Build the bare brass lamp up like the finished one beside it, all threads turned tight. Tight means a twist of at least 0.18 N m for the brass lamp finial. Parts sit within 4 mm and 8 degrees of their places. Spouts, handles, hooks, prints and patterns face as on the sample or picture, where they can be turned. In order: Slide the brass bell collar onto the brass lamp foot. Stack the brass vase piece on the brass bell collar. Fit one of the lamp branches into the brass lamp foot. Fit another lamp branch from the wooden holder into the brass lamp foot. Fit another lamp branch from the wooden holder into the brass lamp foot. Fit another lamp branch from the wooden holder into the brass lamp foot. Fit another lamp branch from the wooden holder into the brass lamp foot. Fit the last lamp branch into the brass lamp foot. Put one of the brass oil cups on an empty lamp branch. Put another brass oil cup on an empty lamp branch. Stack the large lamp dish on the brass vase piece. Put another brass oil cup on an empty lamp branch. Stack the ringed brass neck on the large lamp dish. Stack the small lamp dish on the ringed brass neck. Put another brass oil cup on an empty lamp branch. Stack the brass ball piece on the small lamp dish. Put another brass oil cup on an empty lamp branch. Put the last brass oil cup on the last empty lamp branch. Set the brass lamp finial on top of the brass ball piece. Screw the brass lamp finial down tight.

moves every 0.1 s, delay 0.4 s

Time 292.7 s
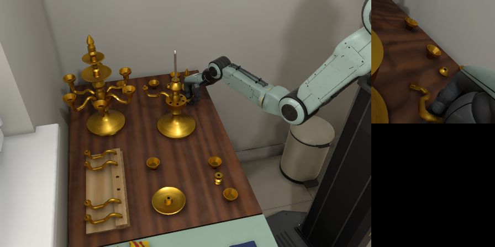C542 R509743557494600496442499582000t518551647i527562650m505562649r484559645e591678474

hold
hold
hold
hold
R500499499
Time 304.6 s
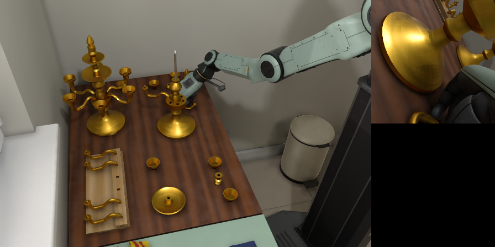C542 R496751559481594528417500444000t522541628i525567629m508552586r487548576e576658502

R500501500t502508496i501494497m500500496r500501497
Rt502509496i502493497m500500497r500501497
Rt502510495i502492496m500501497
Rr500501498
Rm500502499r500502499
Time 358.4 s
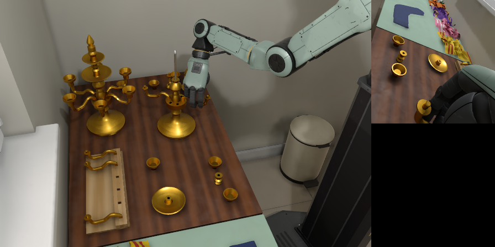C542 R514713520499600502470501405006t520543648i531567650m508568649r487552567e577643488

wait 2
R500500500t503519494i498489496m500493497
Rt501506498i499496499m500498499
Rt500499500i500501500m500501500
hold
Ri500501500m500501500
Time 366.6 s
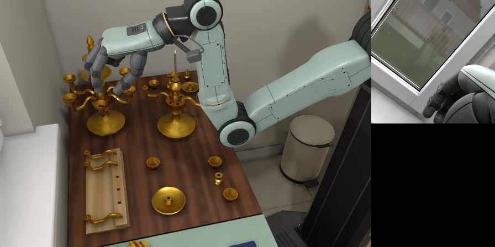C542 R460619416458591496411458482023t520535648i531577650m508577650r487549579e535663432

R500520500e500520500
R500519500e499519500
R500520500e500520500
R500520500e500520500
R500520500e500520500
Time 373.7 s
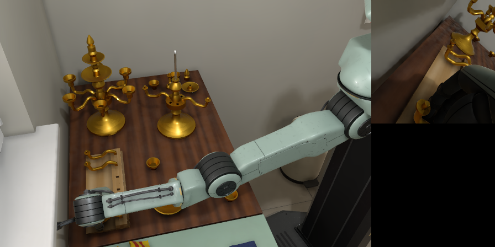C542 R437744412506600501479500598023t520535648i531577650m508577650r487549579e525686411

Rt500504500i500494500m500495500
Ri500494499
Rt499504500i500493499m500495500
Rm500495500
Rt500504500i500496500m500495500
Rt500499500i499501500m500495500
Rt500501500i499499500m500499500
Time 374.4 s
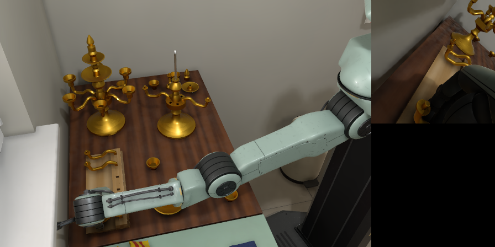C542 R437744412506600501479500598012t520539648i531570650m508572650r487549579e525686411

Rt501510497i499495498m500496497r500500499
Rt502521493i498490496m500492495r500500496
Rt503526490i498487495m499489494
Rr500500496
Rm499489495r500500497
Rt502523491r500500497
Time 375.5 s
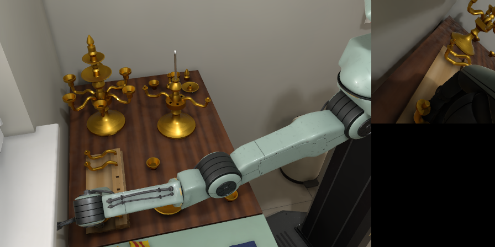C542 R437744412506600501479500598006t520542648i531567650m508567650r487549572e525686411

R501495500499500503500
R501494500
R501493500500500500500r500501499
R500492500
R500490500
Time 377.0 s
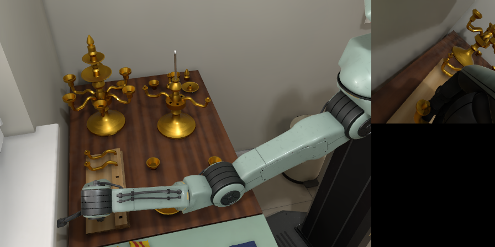C542 R439732411504600506461496592006t520542648i531567650m508568650r487552567e530699411

R507480498504482502500
R508479500503483502500
R508478500503483502500
R508477500503482503500
R509476501503482503500
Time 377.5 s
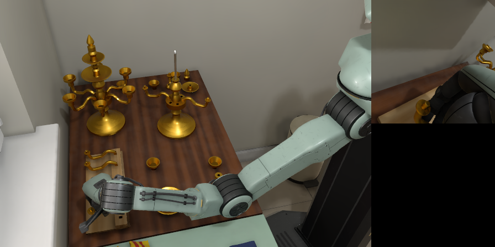C542 R443722410499599515432489573006t520542648i531567650m508568650r487552567e536711411

R509474502503483504500
R509474502502483504500
R509473502501483505500
R510471503500483505500
R511470505500483505500
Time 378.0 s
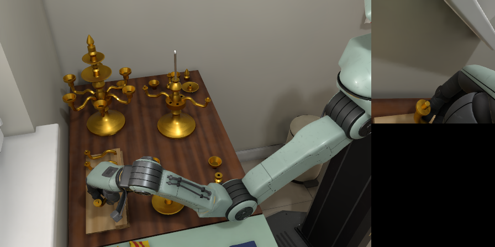C542 R447709410487597518413480545006t520542648i531567650m508568650r487552567e541718413

R511469505500483505500
R511468506499483505500
R512465506498483506500
R513464508497483506500
R514462508496484505500
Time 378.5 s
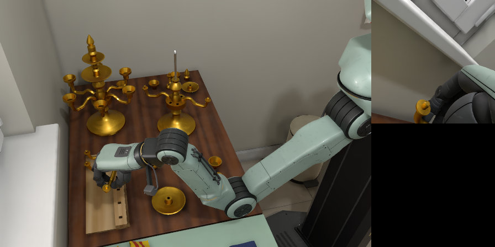C542 R452693412472595512406470514006t520542648i531567650m508568650r487552567e540720419

R514463508496487504500
R513466506497491503500
R509476504498495502500
R504489501
hold
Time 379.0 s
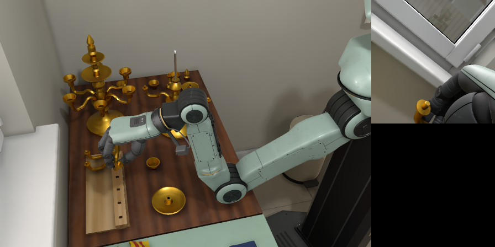C542 R458673415460591497410460487006t520542648i531567650m508568650r487552567e533715430

hold
hold
Rt503523492i497487495m499488494
hold
B495500494
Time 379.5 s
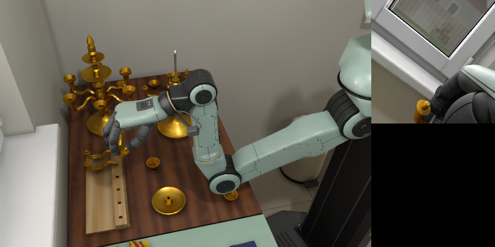C542 R461667416458591494411458483006t520542648i531567650m508568650r487552567e531711432

B487500483
B477501471
R503497504 B469501462
B462501455
R501499501 B457502448
B453502441
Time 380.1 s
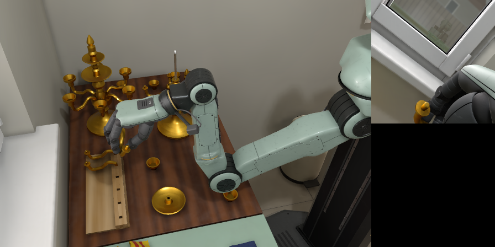C542 R462667423458591495410458486006t520541648i531566650m508567649r487552567e535711440

B452503440
B452503441
B454502444
B458502450
B464502455
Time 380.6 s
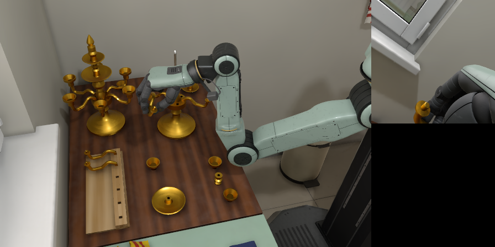C542 R482667467458591503409458504006t520541648i531566650m508567649r487552567e557711470

B472501465
R499500499 B480501476
B489501486
R498500497
hold
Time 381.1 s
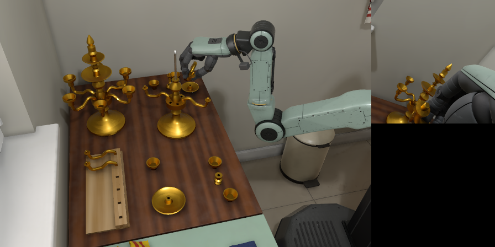C542 R510667506459591512412458523006t520541648i531566650m508567649r487552567e582711492

hold
hold
hold
R496511497500499499500 B500500500
R490525494500498498500t504524491i497488495m499489494
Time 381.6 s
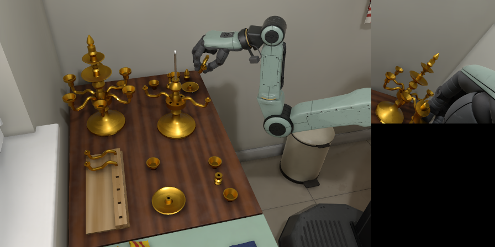C542 R515667511460591513413458525006t520541648i531566650m508567649r487552567e585711494

R487534491499495496500
R487537488498492493500
R487538487498490491500
R487537487498488490500
R487533488499487489500
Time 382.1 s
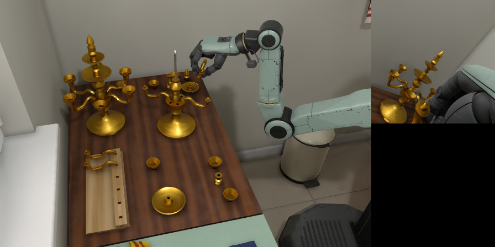C542 R512674509462592512411460523006t520541648i531566650m508567649r487552567e588716491

R488529492499487489500
R487524496499487489500
R487521500499487489500
R487517505500488490500
R488513509500490492500m500490495
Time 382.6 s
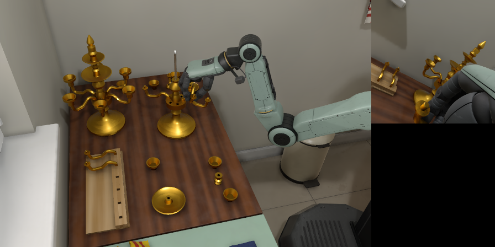C542 R506695502479598503402478504006t520541648i530567650m508567649r487552567e589719491

R490510510500492495500
R493508509500494497500
R496505506
R498502502500499500500
hold
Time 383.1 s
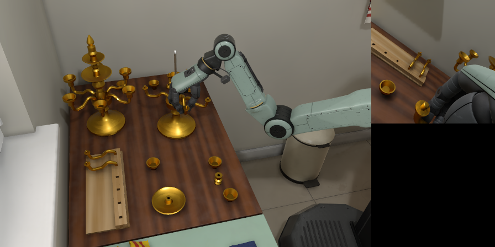C542 R499706503498600500402498482006t520541648i530567650m508567649r487552567e585711495

hold
R499500501499501499500
R498501501498501497500
R499502500498500498500
R500502500
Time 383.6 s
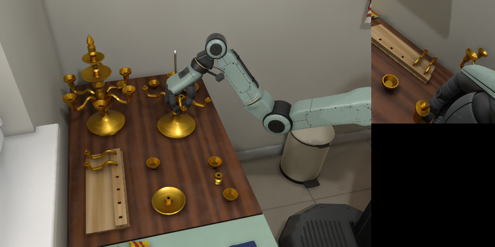C542 R498708505500600500403500477006t520541648i530567650m509567649r487552567e585710496

R501502500
R500502500
R500502500
R500501500
hold
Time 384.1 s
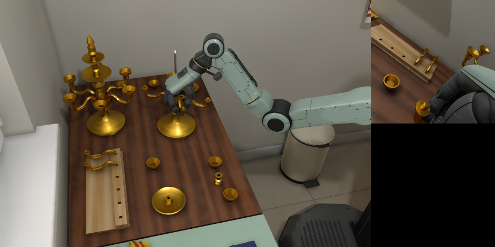C542 R497709505502600497403502478006t520541648i530567650m509567649r487552567e584709496

R500500500
hold
hold
hold
R500502500501500499500
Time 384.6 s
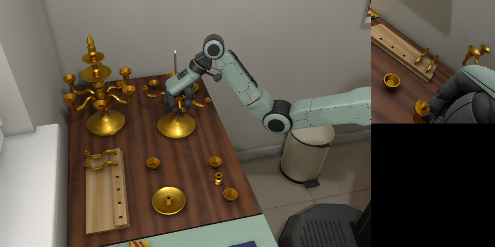C542 R497710505502600497403502478006t520541648i530567650m509567649r487552567e584709496

R500505500502500499500t502525491
R500506500
R500506500501500500500
R500506501
R500505501
hold
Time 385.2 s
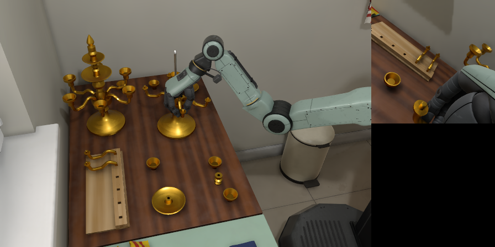C542 R497712505503600499403503478006t520542648i530567650m509566649r487552567e585710495

hold
hold
hold
hold
R500500500500499500500t501513496i499494498m499495498
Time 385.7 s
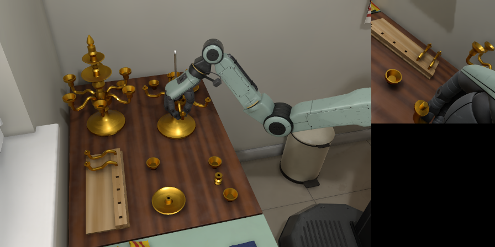C542 R497714505503600500403503478006t520542648i530567650m509567649r487552567e585711495

Rt499500500i500499500m500499500
R500500501t500499500i500501500m500501500
R501500501500501500500
R501499500t500500499i500501499m500501499
R500498499i500501500m500501500
R500496500t500496500i500506500m500505500r500500501
R500494500t500494500i500508500m500508500r500498506
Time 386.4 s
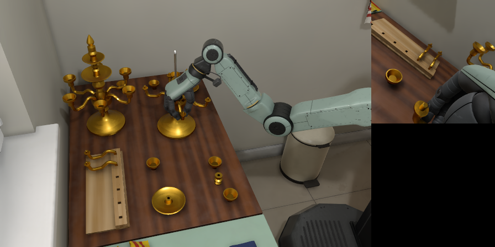C542 R497714505503600500403503477010t520539649i531568650m509569650r487552567e585711495

R498487499t500496500i500507500r500497508
R496479497500501501500t500499500r500497508
R494470492500502503500r500499506
R493465487501502504500r500500504
R492461480501503505500
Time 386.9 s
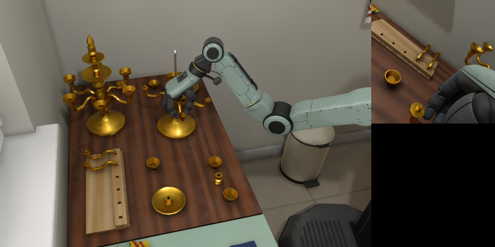C542 R497711505503600500403503478022t520535648i531576649m509576649r487549573e584709495

R491459474500504505500
R491459470500504505500r500500501
R492460468500503506500
R493462465500503505500
R493463464500503504500
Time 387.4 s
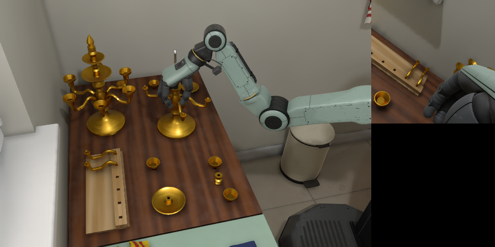C542 R493691496496600500402496483023t520535648i531577650m509577649r487548579e578700491

R493463464500503504500
R494464464500502504500
R494464463500502504500
R493464464500502503500
R493464466500501503500
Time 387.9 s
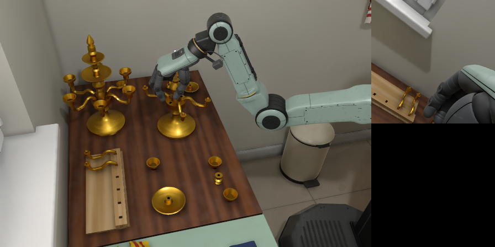C542 R488670477487599501401487489023t520535648i531577650m509577649r487548580e571689479

R494466468500501502500
R494470474500501501500
R495475480
R497486489500500501500
hold
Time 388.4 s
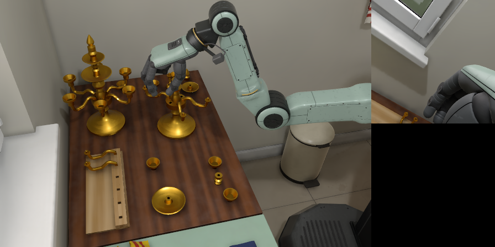C542 R485650458482598501402482492023t520535648i531577650m509577649r487548580e567673465

hold
hold
hold
hold
B500500498
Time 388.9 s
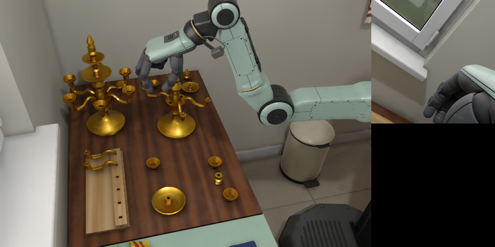C542 R483643452481598501402481493023t520535648i531577650m509577649r487548580e566667460

B500500492
B500500483
B500500473
R501500502 B500500465
B500500458
R500500502 B500500452
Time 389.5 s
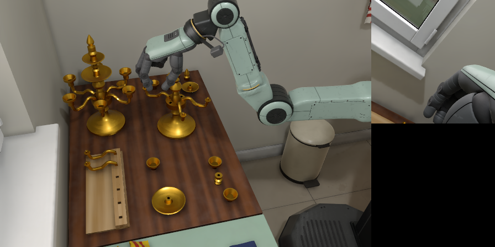C542 R483643457481598502402481495023t520535648i531577650m509577649r487548580e566667463

B500500446
B500500441
B500500438
B500500437
R501499500 B500500437
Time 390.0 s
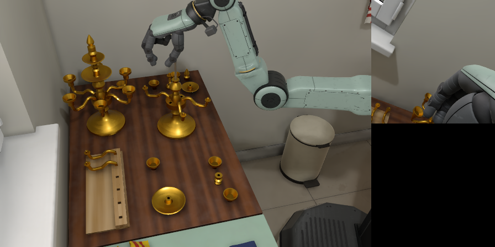C542 R485643493481598505403481512023t520535648i531577650m509577649r487548580e568667485

B500500437
B500500438
R500500500 B500500442
B500500446
B500500452
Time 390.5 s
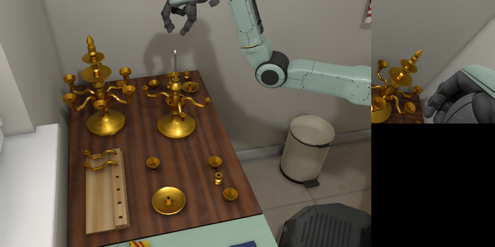C542 R498643541483598509408481535023t520535648i531577650m509577649r487548580e576667513

B500500458
R499500499 B500500466
B500500473
R499500498 B500500482
R499500498 B500500491
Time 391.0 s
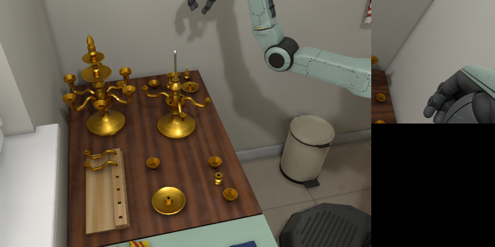C542 R517643578485598512417481553023t520535648i531577650m509577649r487548580e588667535

B502500501
B507500510
R499500500 B513500519
B518501528
R498501500 B524501536
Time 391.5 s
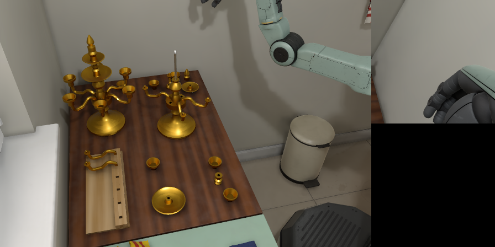C542 R523643587486598513420481557023t520535648i531577650m509577649r487548580e592667540

R498500498 B530501542
B534501548
B537502555
B540502560
R499500498 B542503562
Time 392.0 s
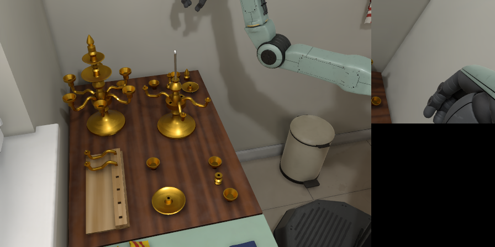C542 R501643574484598512414481548023t520535648i531577650m509577649r487548580e575667535

B542503563
R500500499 B542503561
B542503560
B541502558
B538502554
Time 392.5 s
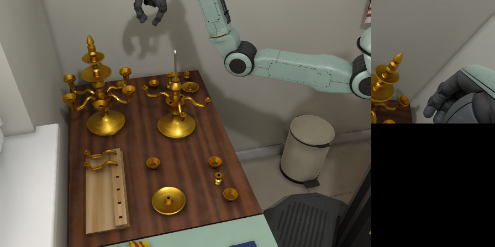C542 R462643539482598508405481526023t520535648i531577650m509577649r487548580e543667519

B534502551
B530502545
B525501536
R501499502 B520501528
B514501521
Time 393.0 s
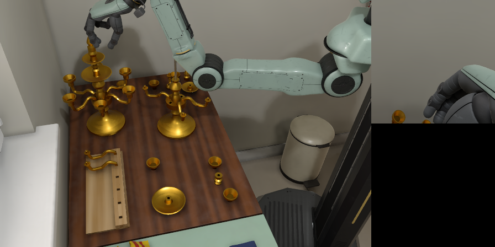C542 R433643500481598504402481505023t520535648i531577650m509577649r487548580e516667498

B508501512
R502499501
hold
hold
hold
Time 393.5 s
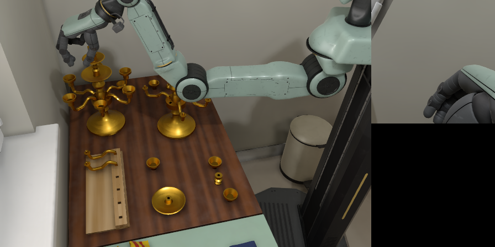C542 R423643481481598502402481495023t520535648i531577650m509577649r487548580e506667487

hold
hold
hold
hold
hold
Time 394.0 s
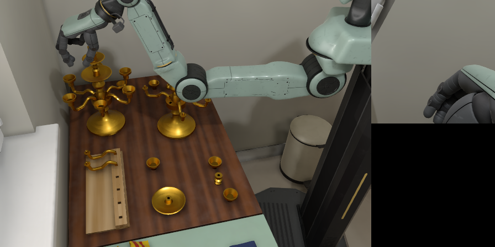C542 R423643481481598502402481495023t520535648i531577650m509577649r487548580e506667488

R500513499500501500500 B500500500
R501528498501503500500
R500539497502506500500
R500545496502508501500
R502548495502510501500
R503550494503513500500
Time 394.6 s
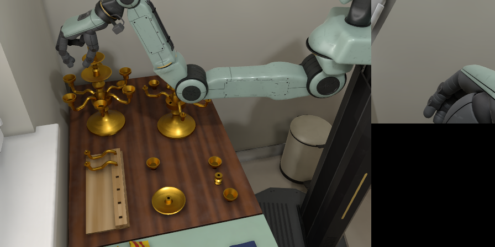C542 R424647481481598502402481496023t520535648i531577650m509577649r487548580e507673486

R502551494503515499500
R502551494503516499500
R501549495503517499500
R501548495503517498500
R501545496502517498500
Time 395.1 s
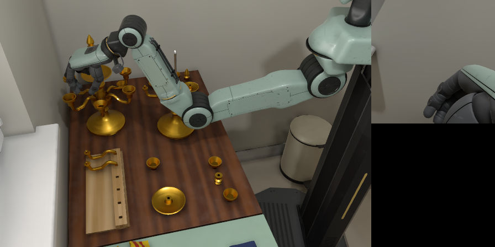C542 R424673479481598510403479515023t520535648i531577650m509577649r487548580e514696478

R501542497501518498500
R500538497501518498500
R500536498501517498500
R499533499499517498500
R499531500498518498500
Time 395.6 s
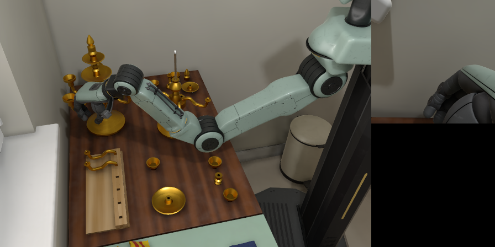C542 R426699477488598519413481545023t520535648i531577650m509577649r487548580e521709469

R498528500498517498500
R498525501498517498500
R498522502497517499500
R497519503496517499500
R496516504495517499500
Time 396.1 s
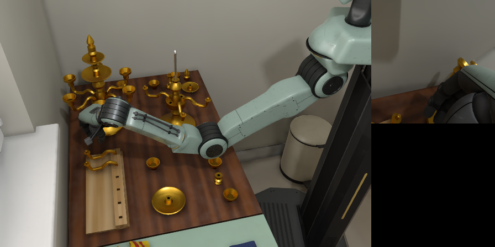C542 R426719476499598519432485572023t520535648i531577650m509577649r487548580e522708466

R495512504494516501500
R496508505495514501500
R496504505495512501500
R496503504496510502500
R497503503497507501500
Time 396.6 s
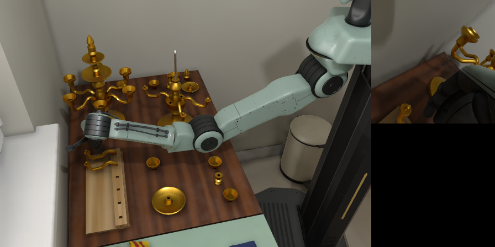C542 R424730477507599511460493591023t520535648i531577650m509577649r487548580e516697466

R499502502498504501500
R499500501
R500500501499500500500
hold
hold
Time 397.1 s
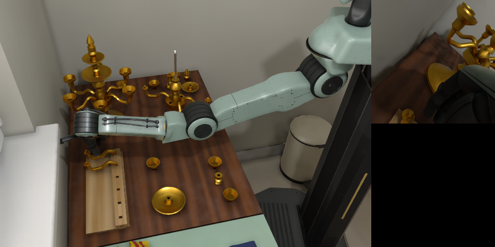C542 R422733479506600502478499598023t520535648i531577650m509577649r487548580e512688468

hold
R499505499
R499511499
R500515499
R500518500
